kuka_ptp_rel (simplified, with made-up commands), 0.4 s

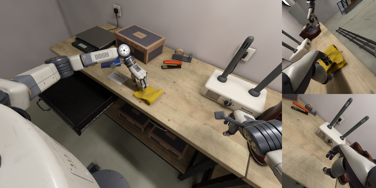R joints 117 71 -123 113 -115 48 -131, 566 -334 1032, 9 1 -100, 99 7 9, 34, tips 15 22 125, 24 71 125, 6 71 125, -10 40 66, -21 39 60. L joints 64 36 -64 71 109 -71 -68, 598 133 930, -1 -16 -99, 3 99 -16, 34, tips 15 -23 125, 23 -71 126, 7 -71 125, -10 -41 65, -21 -39 59. Torso joints 720. Base. Camera 166 -186 1510, 52 37 -77, 61 -79 3

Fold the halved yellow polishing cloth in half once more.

R: PTP_REL {A1 -0.02, A2 0.02, A3 -0.01, A4 0.11, A5 -0.14, A6 0.02, A7 0.13}
R: GRIP(33.4)
L: PTP_REL {A1 5.69, A2 2.20, A3 -5.03, A4 2.44, A5 -4.35, A6 -2.96, A7 4.58}
L: GRIP(33.9)
